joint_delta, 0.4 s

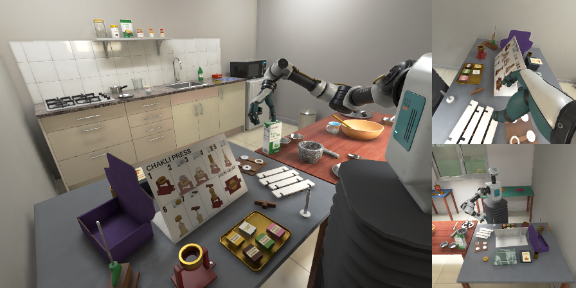R joints 26 66 101 108 -93 -12, 410 -364 305, -30 31 -90, 74 68 -1, 72, tips 15 3 124, 24 88 126, 6 91 125, -10 40 66, -22 39 60. Torso joints 357. Base. Camera 304 521 594, 32 -85 -41, -94 -34 -5

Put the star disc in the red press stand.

R465385444297528349483t500514499i499493499m500491500r500500499l501500499 B500500500
